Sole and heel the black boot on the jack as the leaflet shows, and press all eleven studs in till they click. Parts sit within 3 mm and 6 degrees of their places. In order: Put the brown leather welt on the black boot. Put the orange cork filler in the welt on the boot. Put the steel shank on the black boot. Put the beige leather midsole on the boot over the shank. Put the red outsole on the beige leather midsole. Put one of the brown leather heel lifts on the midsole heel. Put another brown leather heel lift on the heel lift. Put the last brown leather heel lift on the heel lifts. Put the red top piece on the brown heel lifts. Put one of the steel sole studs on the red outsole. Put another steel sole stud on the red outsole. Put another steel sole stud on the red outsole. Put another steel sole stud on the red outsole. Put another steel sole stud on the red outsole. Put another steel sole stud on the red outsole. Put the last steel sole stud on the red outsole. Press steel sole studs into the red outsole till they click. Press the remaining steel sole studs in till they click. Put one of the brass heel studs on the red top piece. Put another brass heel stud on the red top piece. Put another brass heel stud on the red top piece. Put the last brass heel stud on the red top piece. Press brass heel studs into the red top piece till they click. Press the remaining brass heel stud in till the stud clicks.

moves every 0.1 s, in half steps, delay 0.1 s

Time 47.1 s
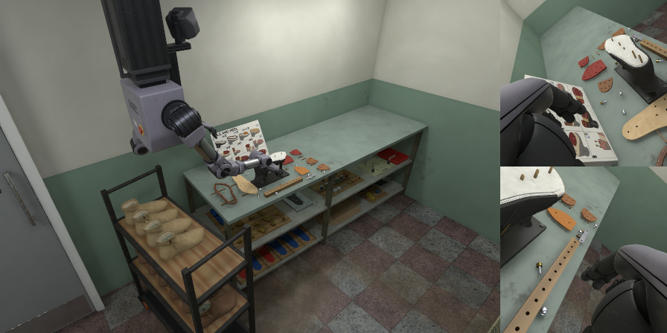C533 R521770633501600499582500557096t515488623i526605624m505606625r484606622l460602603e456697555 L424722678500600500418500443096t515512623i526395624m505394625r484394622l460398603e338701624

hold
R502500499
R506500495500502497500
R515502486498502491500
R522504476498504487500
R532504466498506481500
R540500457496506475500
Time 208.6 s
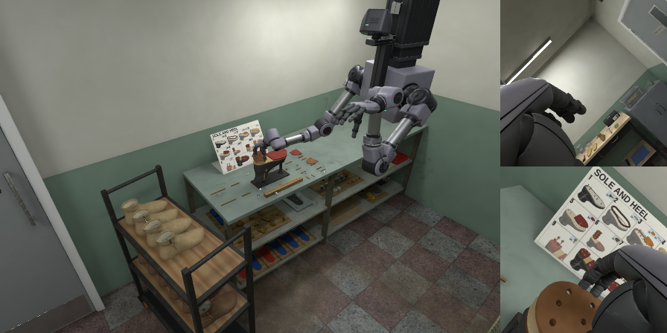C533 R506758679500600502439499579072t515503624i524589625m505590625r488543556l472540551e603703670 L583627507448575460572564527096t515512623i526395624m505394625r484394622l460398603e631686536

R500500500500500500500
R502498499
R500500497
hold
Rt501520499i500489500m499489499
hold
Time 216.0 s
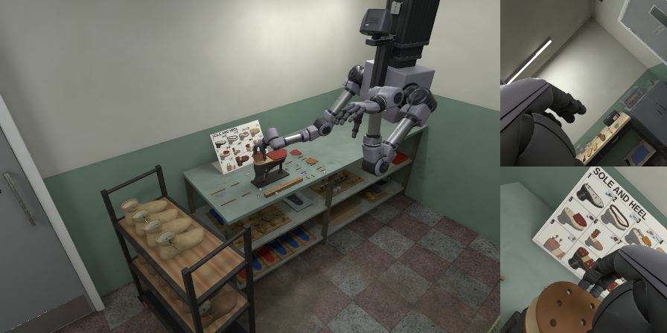C533 R506758679503600503440499580072t515503625i524589625m505590626r488543556l472540551e601702669 L583627507448575460572564527096t515512623i526395624m505394625r484394622l460398603e631686536

R500510500i500489500m499489498
R500514500i500490500m499489499
R500516500i500490500m499490499
R500512500i500490500m499490499
R500510500i500490500m499490499
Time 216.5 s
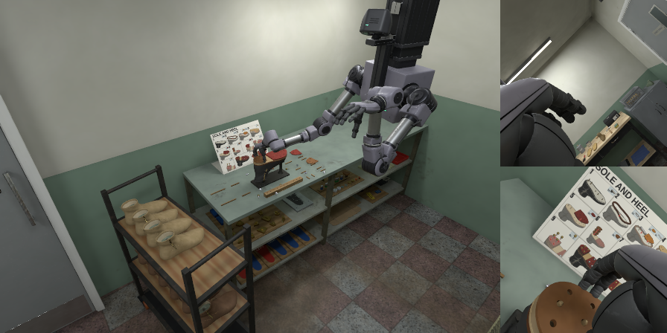C533 R506761679503600503440499580072t515503625i524588625m505590625r488543556l472540551e600702669 L583627507448575460572564527096t515512623i526395624m505394625r484394622l460398603e631686536

R500510500i500490500m499490499
R500510500i500490500m499490499
R500512500i500490500m499490499
R500510500i500490500m499490499
Ri500490500m499490499
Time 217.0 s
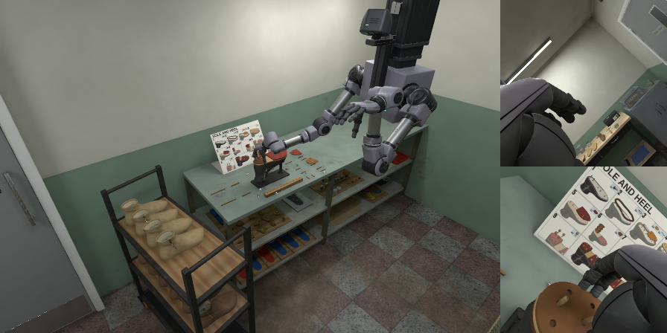C533 R506763679503600503440499580072t515503625i524588625m505590625r488543556l472540551e600701668 L583627507448575460572564527096t515512623i526395624m505394625r484394622l460398603e631686536

R500502500i501490500m499490499
Ri501490500m499490499
Ri501490500m499490499
Rt501513500i500494500m499493500
Rt500503500i500498500m500498500
Rt500499500i500501500m500501500
hold
Ri500501500m500501500
Rt500500501i500501500m500501500
Rt500497500i500504500m500504500
Rt500494500i501508500m500506500r500499504l500499503
Rr500499505l501497505
Rt500498500i500504500r500499505l501497505
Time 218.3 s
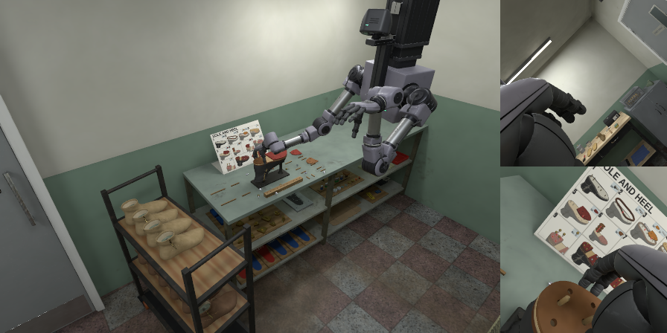C533 R506764679503600503440499580082t515498625i525594625m505595625r488543557l472540551e600701668 L583627507448575460572564527096t515512623i526395624m505394625r484394622l460398603e631686536

Rr500499505l500499505
Rr500499504l500500504
R500498500r500499504
R500490500
R500478500
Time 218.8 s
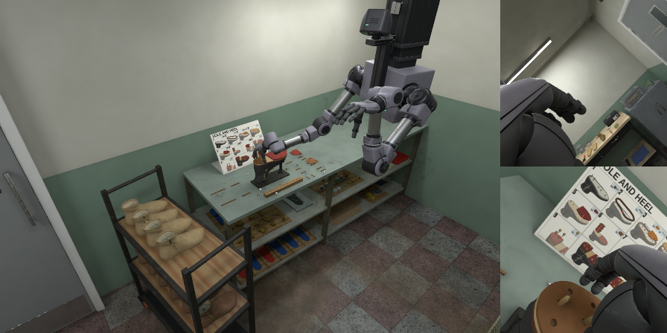C533 R506763679503600503440499580087t515496625i525598625m505597625r489541565l473538559e600702668 L583627507448575460572564527096t515512623i526395624m505394625r484394622l460398603e631686536

R500462500
R500454500
R500458500
R500470500
R500484500
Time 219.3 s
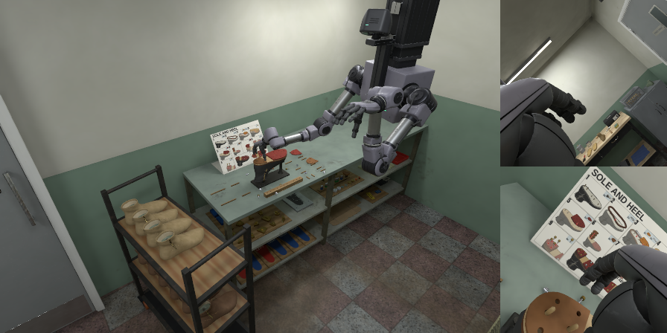C533 R506755679503600503440499580087t515496625i525598625m505597625r489540566l473538559e601702669 L583627507448575460572564527096t515512623i526395624m505394625r484394622l460398603e631686535

hold
hold
R507502515495490494500t500499500i500501500m500502500
R514506532490480487500t500498500i500502500
R522510551485468484500m500502500
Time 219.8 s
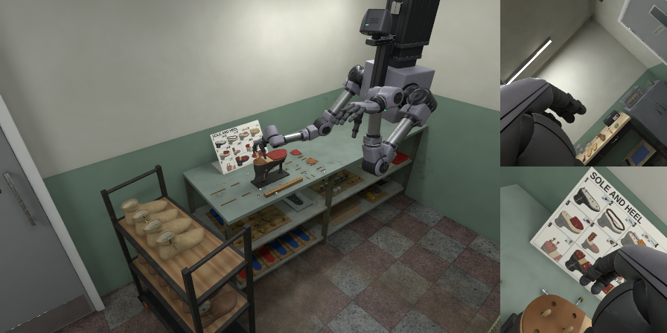C533 R507753680506600501437502578089t514495625i525599625m505598625r489540566l473538559e602703673 L583627507448575460572564527096t515512623i526395624m505394625r484394622l460398603e631686535

R525512559481460479500
R529514571478450474500
R531514577475446471500
R537518582474444472500
R543520583472442473500
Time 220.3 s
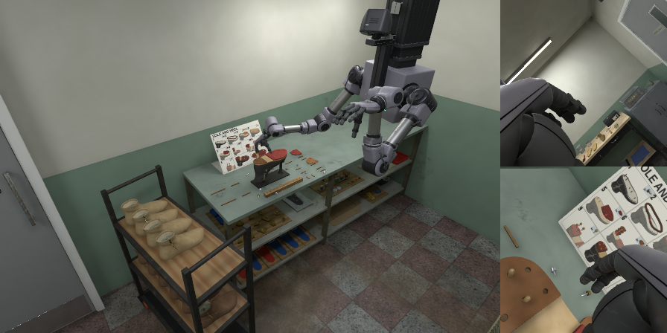C533 R515757697529595491415530544091t514494625i525600625m505600625r489540566l473538559e604703697 L583627507448575460572564527096t515512623i526395624m505394625r484394622l460398603e631686535

R556526583473440481500
R567530588472440486500
R581536587472444496500
R589540583471446505500
R598542579472450513500
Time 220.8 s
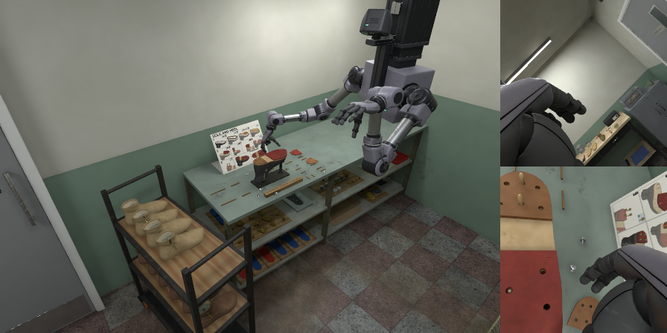C533 R530763716545589489411545494091t514494625i525600625m505600625r489540566l473538559e610697719 L583627507448575460572564527096t515512623i526395624m505394625r484394622l460398603e631686535

R601544574475454519500
R605546566479462521500
R606548557484466522500
R610550552491472524500
R615552548497474525500
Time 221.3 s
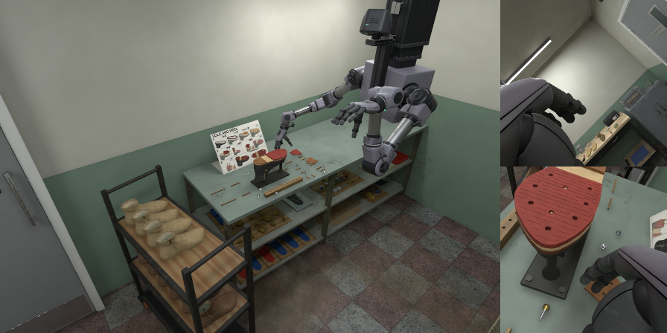C533 R555774734535593488416526452091t514494625i525600625m505600625r489540566l473538559e628686742 L583627507448575460572564527096t515512623i526395624m505394625r484394622l460398603e631686535

R618552543501478527500
R616552537503482528500
R614552531506486528500
R609548528508486527500
R594542524505488524500
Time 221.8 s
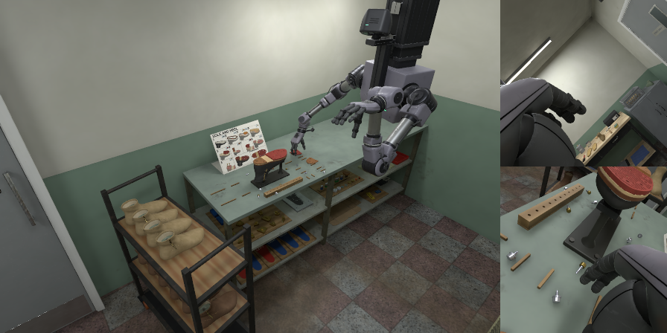C533 R583788744514599494423507437091t514494625i525600625m505600625r489540566l473538559e645677752 L583627507448575460572564527096t515512623i526395624m505394625r484394622l460398603e631686535

R574534521505490519500
R548522514502492513500
R530514507500494507500
R515506503
hold
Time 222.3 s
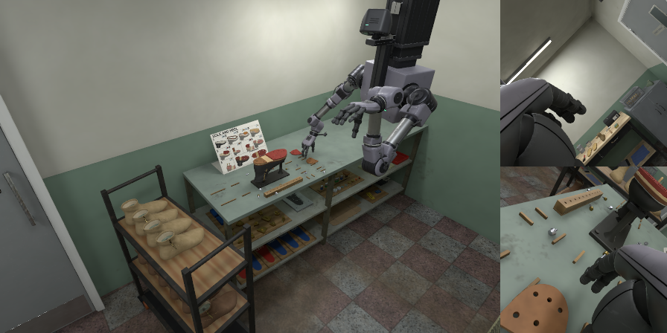C533 R600796749499600499428498431091t514494625i525600625m505600625r489540566l473538559e652678752 L583627507448575460572564527096t515512623i526395624m505394625r484394622l460398603e631686536

hold
R500500500
R500502497
R505510486
R509520473
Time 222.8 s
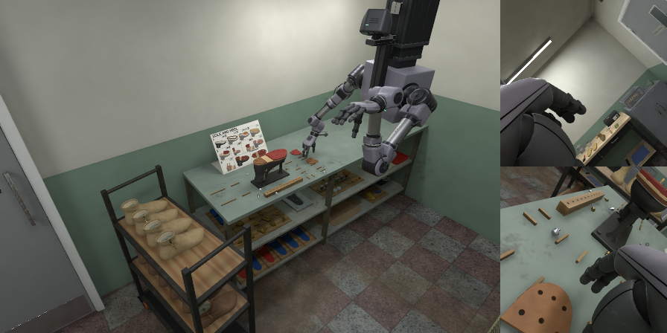C533 R601796749499600499428498430091t514494625i525600625m505600625r489540566l473538559e652678752 L583627507448575460572564527096t515512623i526395624m505394625r484394622l460398603e631686536

R513530465
R513536468502500499500
R509536478
R504532489
R502524496
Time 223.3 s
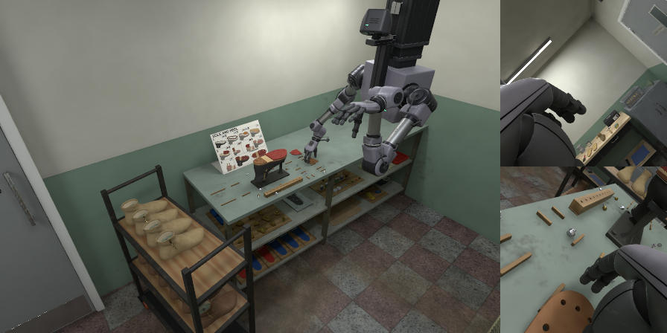C533 R603805742499600499428499430091t514494625i525600625m505600625r489540566l473538559e655686745 L583627507448575460572564527096t515512623i526395624m505394625r484394622l460398603e631686536

R502514499
R500506500
hold
hold
hold
Rt501502500i500496500m500497500
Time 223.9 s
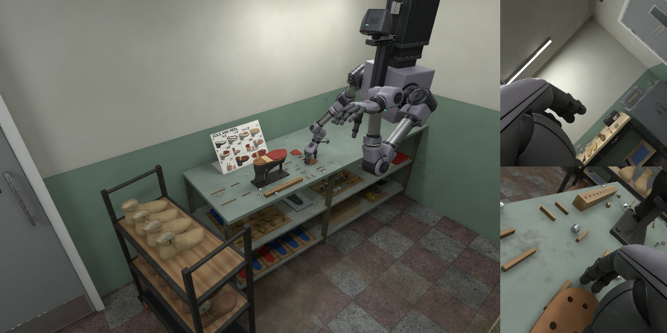C533 R603807741499600499428499430091t514494625i525600625m505600625r489540566l473538559e654688743 L583627507448575460572564527096t515512623i526395624m505394625r484394622l460398603e631686536

Rt501505500i499493500m500493500
Rt500508500i499490500m500490500
Rt500510500i499490500m500489500
Rt500510500i499489500m500489500
Rt500506500i499489500m500493500
Ri500498500m500498499
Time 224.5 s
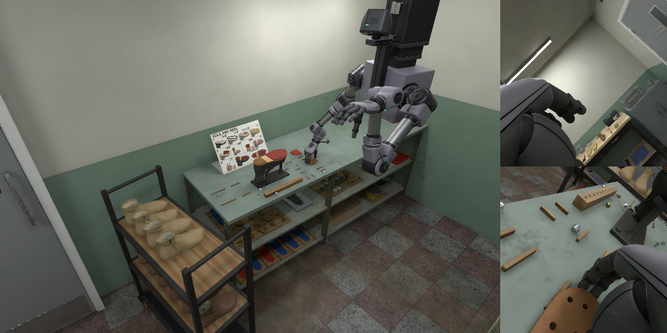C533 R603807741499600499428499430071t515502625i524587625m505588626r489540566l473538559e654688743 L583627507448575460572564527096t515512623i526395624m505394625r484394622l460398603e631686536

Rt501515500i500496500m500496499r500500497l500500498
Rt501523500i500494500m500493499
Rt501521500i499492500r500500497l500500497
Rt501522499i499488500m500489499r500500497
Rm500488498l500500498
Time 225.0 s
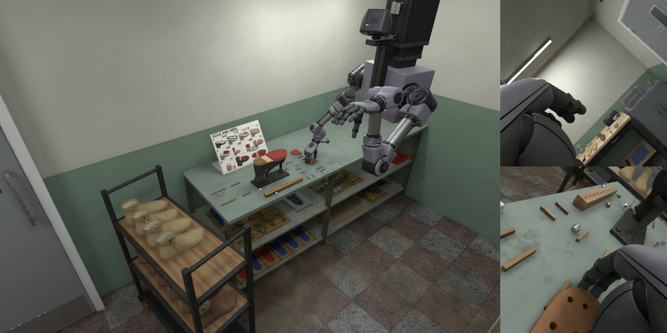C533 R603807741499600499428499430069t515504625i524588625m505588625r489541563l473538556e654688743 L583627507448575460572564527096t515512623i526395624m505394625r484394622l460398603e631686536

Rr500500497l500500498
Rr500501497l500500498
hold
R501494502m500489499r500501497l500501498
R501484502
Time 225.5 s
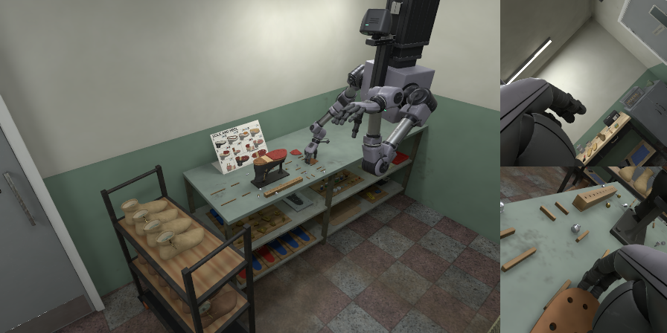C533 R603807741499600499428499430069t515503625i524587626m505587625r488541558l473538554e654688743 L583627507448575460572564527096t515512623i526395624m505394625r484394622l460398603e631686536

R496468498500496500500
R491454492498492497500t502522499r500501499l500501498
R487448482495486494500
R481450472492480489500
R471450459490476487500
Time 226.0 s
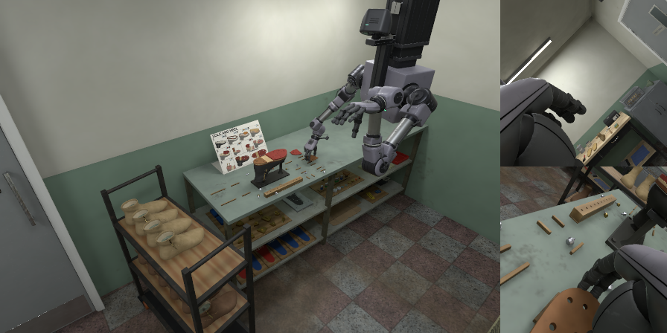C533 R602798740502600498432500427069t515503625i524587626m505587625r488543556l472539551e655680750 L583627507448575460572564527096t515512623i526395624m505394625r484394622l460398603e631686535

R458442449492476486500
R449434446494484489500
R439430446497498492500
R432428451500510497500
R429428453504520499500
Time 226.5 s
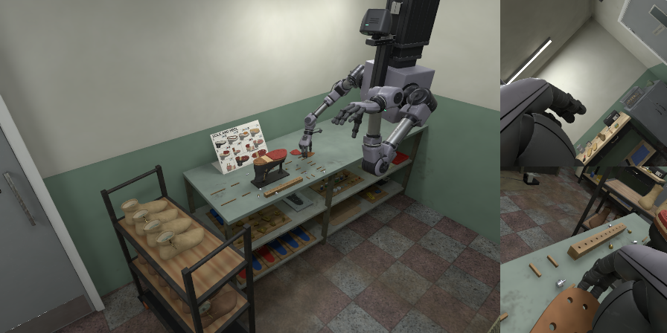C533 R592782727512599493444501417069t515503625i524587626m505587625r488543556l472539551e648671755 L583627507448575460572564527096t515512623i526395624m505394625r484394622l460398603e631686536

R430430455507524502500
R428428452506528505500
R426426453505530506500
R428428455505532506500
R428428455508532507500
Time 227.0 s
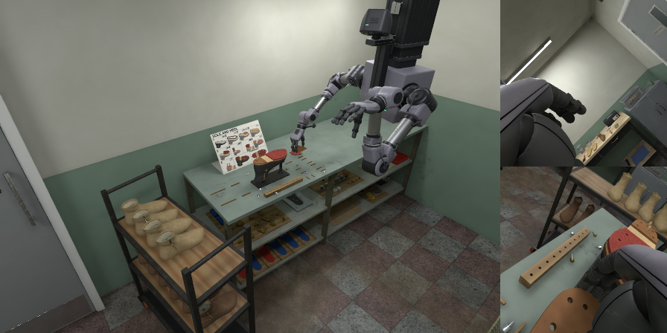C533 R571762714509600496426504433069t515503625i524587626m505587625r488543556l472539551e641662760 L583627507448575460572564527096t515512623i526395624m505394625r484394622l460398603e631686536

R426428453508532507500
R426430456508530507500
R424430457508530507500
R422432457508530507500
R419438456506526505500
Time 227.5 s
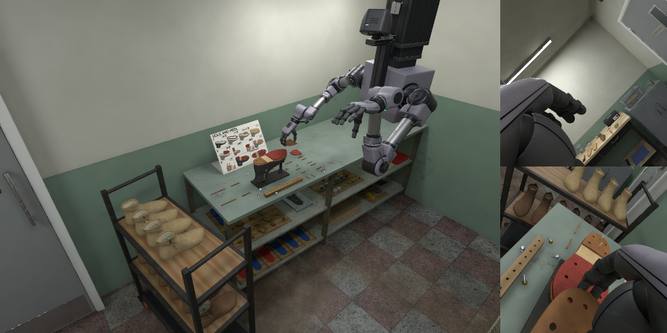C533 R554745704504600501412504453069t515503625i524587626m505587625r488543556l472539551e640670756 L583627507448575460572564527096t515512623i526395624m505394625r484394622l460398603e631686536

R414446453505518504500
R408458452502510503500
R404474453500504500500
R399488453499496498500
R398498455496490498500
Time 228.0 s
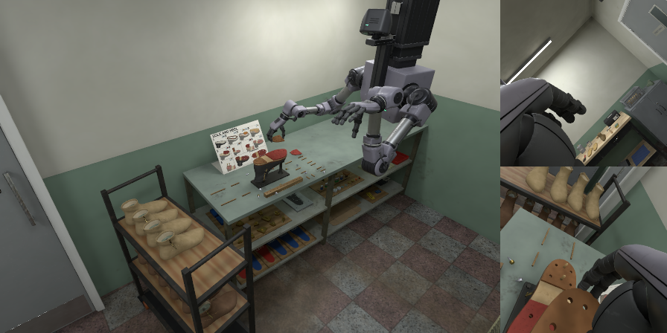C533 R529732692502600503406503466069t515503625i524587626m505587625r488543556l472539551e623701723 L583627507448575460572564527096t515512623i526395624m505394625r484394622l460398603e631686536

R397508458493484498500
R397516460493482498500
R396520459492480499500
R399520459492480499500
R398520462490480497500
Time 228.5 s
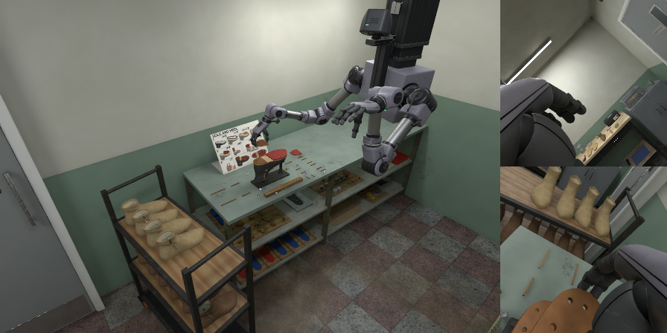C533 R505735681505600498411503454069t515503625i524587626m505587625r488543556l472539551e603700703 L583627507448575460572564527096t515512623i526395624m505394625r484394622l460398603e631686536

R405526461492480499500
R425538467497480502500
R469546483502486506500
R522540503506498511500
R560534520508506511500
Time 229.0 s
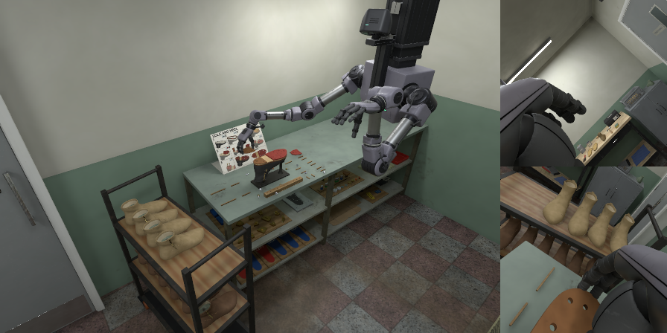C533 R486742673506600494420501440069t515503625i524587626m505588625r488543556l472539551e583687688 L583627507448575460572564527096t515512623i526395624m505394625r484394622l460398603e631686536

R566526520508508507500
R548514516505506506500
R531508511502504503500
R523506507501502502500
R510502503
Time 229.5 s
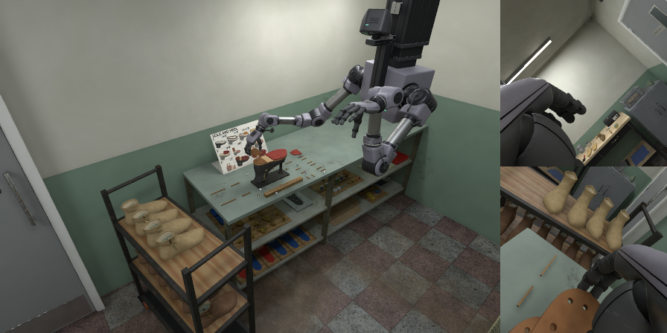C533 R498747677500600499417499444069t515503625i524587626m505588625r488543556l472539551e597699694 L583627507448575460572564527096t515512623i526395624m505394625r484394622l460398603e631686535

hold
hold
R503506500
R507510500
R513516498
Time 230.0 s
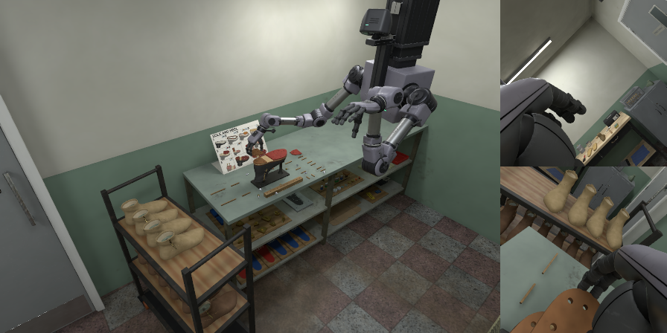C533 R499748677499600499417499444069t515503625i524587626m505588625r488543556l472539551e599700695 L583627507448575460572564527096t515512623i526395624m505394625r484394622l460398603e631686536

R515520496
R518526497
R519528498498498501500
R516526498
R510522500
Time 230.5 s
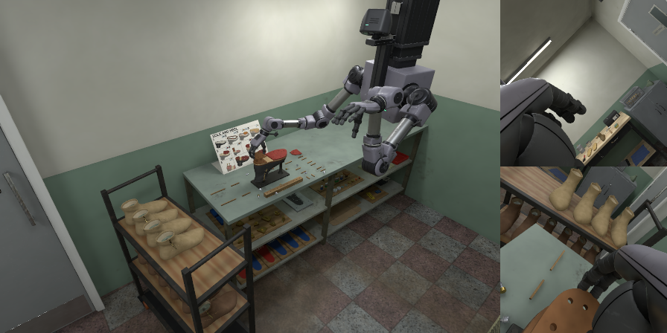C533 R503754676499600499418498443069t515503625i524587626m505588625r488543556l472539551e603702696 L583627507448575460572564527096t515512623i526395624m505394625r484394622l460398603e631686536

R504516499
R500512500
hold
R500500500
hold
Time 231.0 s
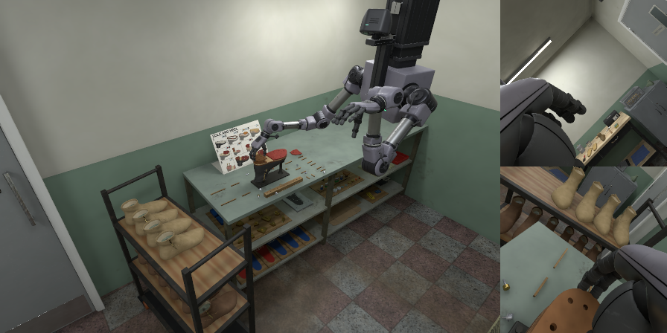C533 R504757676499600498418498443069t515503625i524587626m505588625r488543556l472539551e604703696 L583627507448575460572564527096t515512623i526395624m505394625r484394622l460398603e631686536

hold
R500500500
R500504500
R500510500
R500512500
R500512500
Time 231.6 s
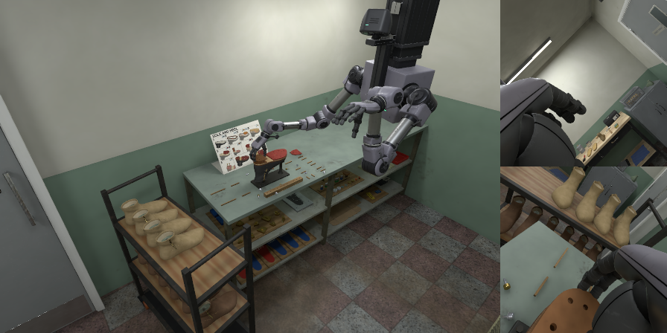C533 R504758676499600498418498443069t515503625i524587626m505588625r488543556l472539551e604703695 L583627507448575460572564527096t515512623i526395624m505394625r484394622l460398603e631686536

R500512500
R499512498
R500512500
R502512499
R502512499
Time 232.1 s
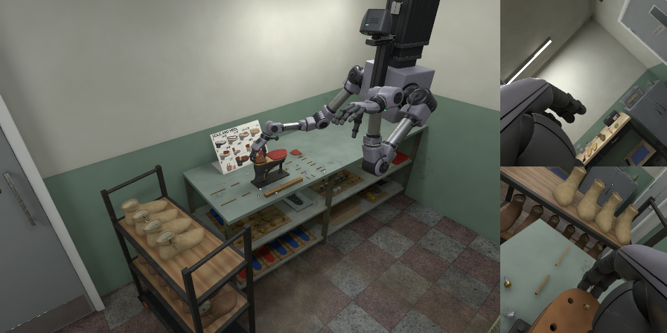C533 R504761676499600498418498443069t515503625i524587626m505588625r488543556l472539551e604703695 L583627507448575460572564527096t515512623i526395624m505394625r484394622l460398603e631686536

R500510500t503522499i500490499l500501500
R500506500
hold
R502504499
hold
R500500500
hold
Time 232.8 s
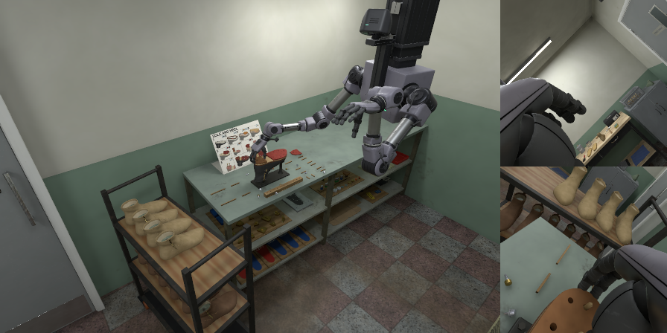C533 R504762676499600499418498443069t515503625i524586625m505587625r488543556l472540551e603703694 L583627507448575460572564527096t515512623i526395624m505394625r484394622l460398603e631686536

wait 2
Rt501519500i500492500m499491499
Rt500508500i500497500m500496500
Rt500499500i500501500m500501500
hold
Ri500501500m500501500
Rt501500500i500501500m500501500
Rt500498500i500502500m500502500
Rt500494500i501507500m500507500r500499502l500499502
Rt500494500i501508500m500507500r500499505l500499504
Rt500497500r500497506l500499504
Rt500501500i500502500r500498506l500499505
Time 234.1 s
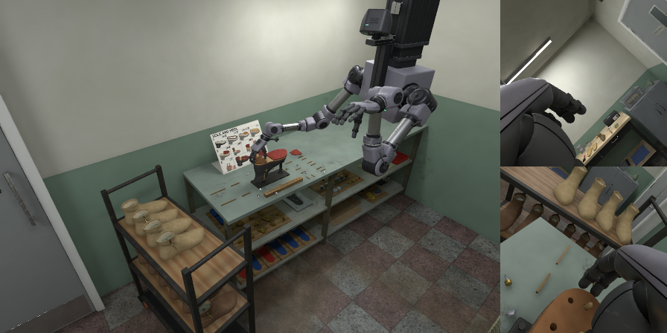C533 R504762676499600498418498443084t515496624i525594625m505595625r488542558l472540553e603703694 L583627507448575460572564527096t515512623i526395624m505394625r484394622l460398603e631686536

Rr500499505l500499504
Rl500499504
R502496499r500500502l500499502
R502488499
R501476502r500500501
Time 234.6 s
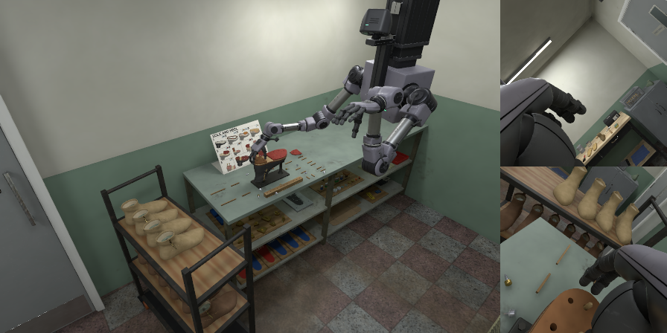C533 R504762676499600498418498443085t516497624i525597625m505597625r489540565l473538559e604703694 L583627507448575460572564527096t515512623i526395624m505394625r484394622l460398603e631686536

R500464500
R500462500
R500466500
R500480500
R500492500
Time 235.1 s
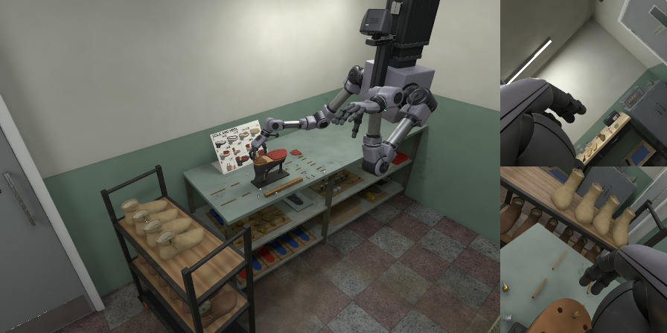C533 R504754676499600499418498443085t516497624i525596625m505597625r489540566l473538559e604703697 L583627507448575460572564527096t515512623i526395624m505394625r484394622l460398603e631686535

R500500500
hold
Rt499501500i500497500m500499500
R499494496502494499500t499505500i499494500m500496500
R498486491503486498500i499494500m500495500
R498478487505478496500t500504500i499494500m500495500
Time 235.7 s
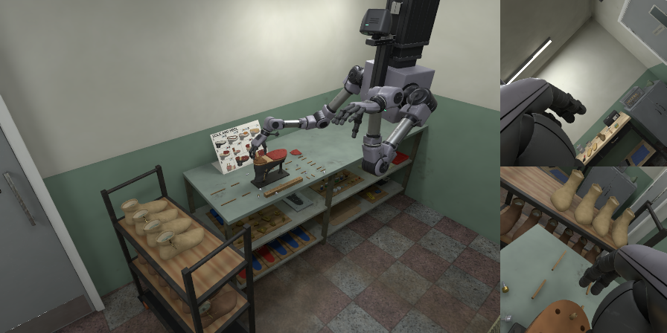C533 R504753676499600499419499441079t515500625i525592625m505594625r489540566l473538559e603702696 L583627507448575460572564527096t515512623i526395624m505394625r484394622l460398603e631686536

R499474486504474495500t500504500i500497500m500495500
R499474486504476495500t500505501i500496501m500497500
R499480488503480498500t501500500i500499500m500499500
R500490493502488499500t500501500m500499500
Rt500507500i500497500m500496500r500500499
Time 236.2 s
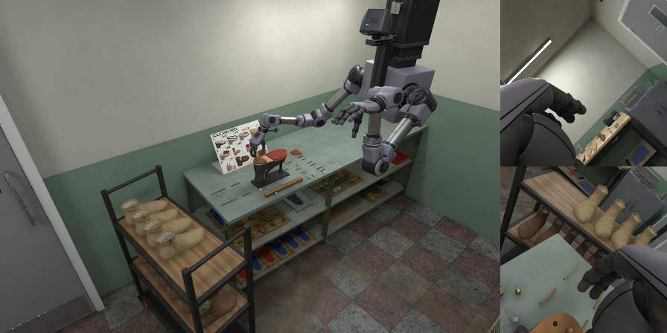C533 R504747673502600503432503427069t515504625i524587625m505589625r489540566l473538559e598699695 L583627507448575460572564527096t515512623i526395624m505394625r484394622l460398603e631686536

R500498500t500499500i500501500m500499500r500500501
Rt500499500i500501500r500500501
Rt500497499r500500501
B500496502
Rr500500499 B500487505
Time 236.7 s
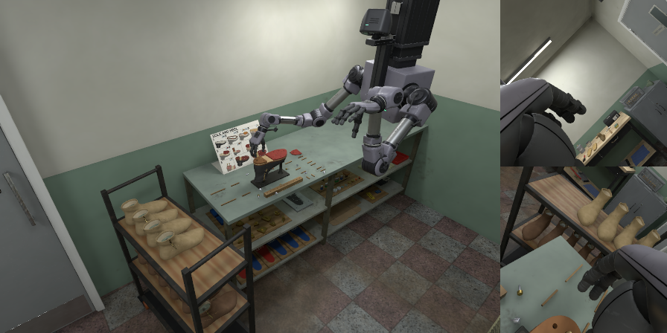C533 R504747673502600503433504426068t515505625i524588625m505588625r489540567l473538559e598699695 L583627507448575460572564527096t515512623i526395624m505394625r484394622l460398603e631686536

R500500503 B499476510
B499465515
B499455519
B500447522
B500439525
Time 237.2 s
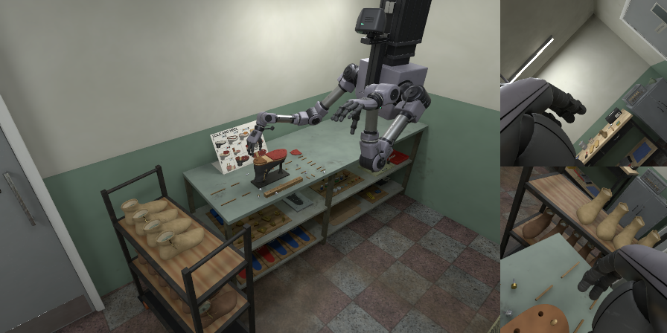C533 R498747678502600503435504424068t515505624i524588625m505588625r489540566l473538559e591699704 L584627516449575458571564530096t515512623i526395624m505394625r484394622l460398603e631686546

B499434528
B499432529
B500428531
B500428530
B500430529
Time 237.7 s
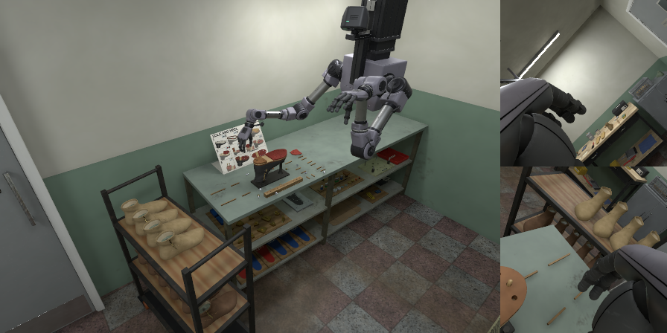C533 R483747692502600503443504418068t515505624i524588625m505588625r489540566l473538559e573699727 L584627539454575453568564536096t515512623i526395624m505394625r484394622l460398603e628686574

B499436527
B500440526
B500449522
B500456519
B499466514
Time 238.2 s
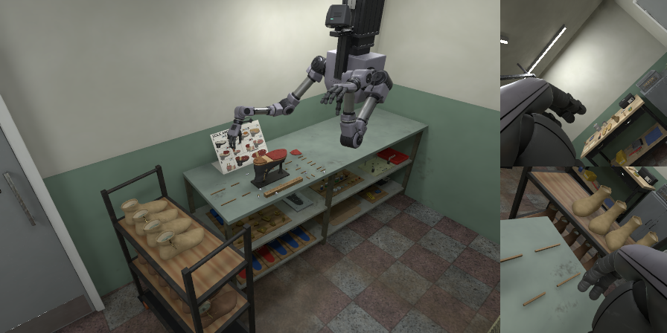C533 R466747704502600503452504413068t515505624i524588625m505588625r489540566l473538559e552699747 L582627561459575449564564543096t515512623i526395624m505394625r484394622l460398603e622686600

B499476510
B499488505
hold
hold
hold
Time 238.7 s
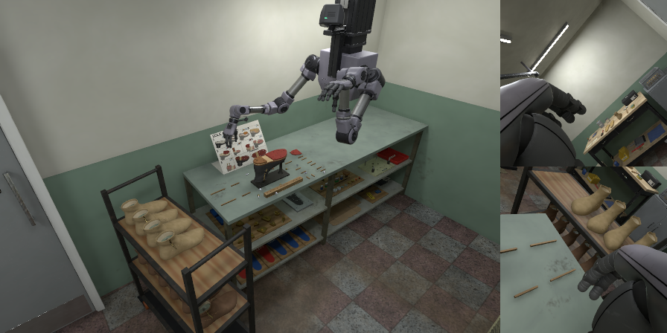C533 R460747708502600503454504411068t515505624i524588625m505588625r489540566l473538559e545699753 L580627569460575447562564545096t515512623i526395624m505394625r484394622l460398603e619686609

hold
hold
R515514506500494500500
R534528515500488500500
R554546524497482500500
R566556530497478500500
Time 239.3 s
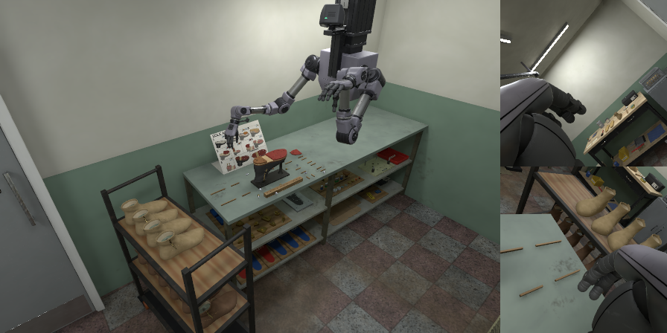C533 R464749709501600503458504409068t515505624i524588625m505588625r489540566l473538559e548701755 L580627568460575448562564545096t515512623i526395624m505394625r484394622l460398603e619686608

R578570536497474500500
R585576539497472500500
R590580542497470500500
R590578542497470500500
R589576541497470500500
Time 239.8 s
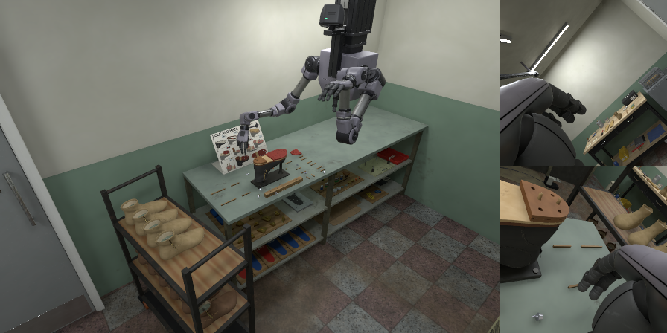C533 R484767718500600501480502402068t515505624i524588625m505588625r489540566l473538559e560706769 L581627569460575448562564545096t515512623i526395624m505394625r484394622l460398603e619686608

R589578541497470500500
R586576540497470500500
R583572537497472500500
R571560531497476500500
R558550526499480498500
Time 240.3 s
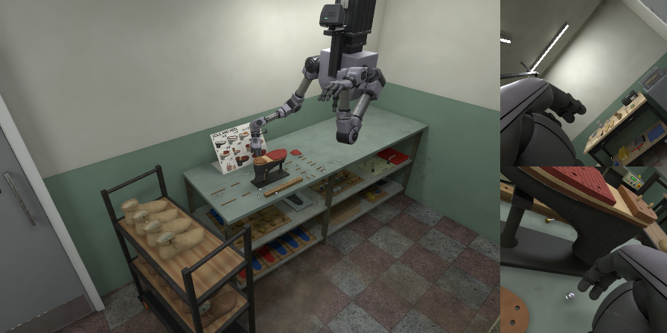C533 R506786728500600499506499400068t515505624i524588625m505588625r489540566l473538559e572709778 L581627569460575448562564545096t515512623i526395624m505394625r484394622l460398603e619686608

R537534519499486498500
R524522512499492498500
R512510506500496500500
hold
hold
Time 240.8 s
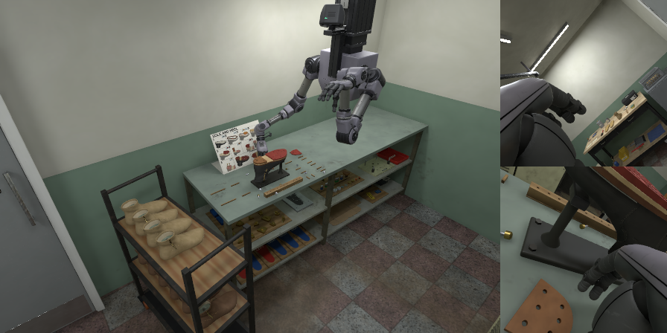C533 R516795732500600498518498402068t515505624i524588625m505588625r489540566l473538559e576710779 L581627569460575448562564545096t515512623i526395624m505394625r484394622l460398603e619686608

hold
R505488506505508494500t500501500
R511476514510518487500
R517464522517528482500
R521456527520534477500
